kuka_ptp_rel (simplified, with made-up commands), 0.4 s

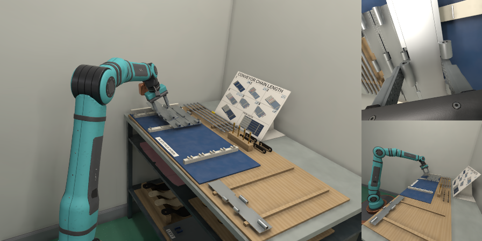R joints -70 13 91 -21 61 -35, 396 713 113, 38 15 -91, -84 -35 -41, 59. Camera 266 -774 705, 14 90 -40, 99 -13 7

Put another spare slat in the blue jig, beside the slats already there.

PTP_REL {A1 -0.69, A2 1.33, A3 1.85, A4 -1.13, A5 -2.86, A6 2.27}
GRIP(49.0)
